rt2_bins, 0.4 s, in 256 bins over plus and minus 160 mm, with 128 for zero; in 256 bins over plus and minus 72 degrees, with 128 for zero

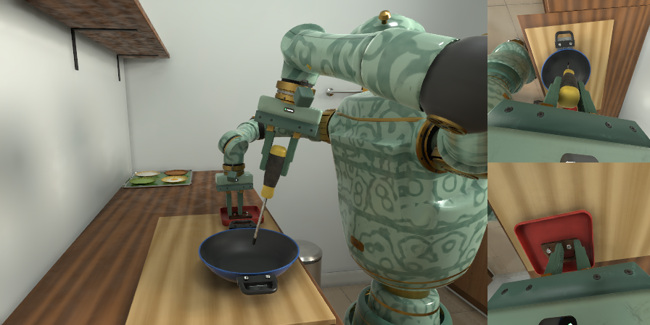R 437 -246 41, -1 0 -100, 100 -3 -1, 22. L 436 143 263, 23 -8 -97, 88 -40 25, 29. Base. Camera 621 698 384, -22 -96 -19, -97 22 -1

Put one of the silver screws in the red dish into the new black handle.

0 128 128 127 128 128 128 237 128 128 128 128 128 128 210 128 128 128
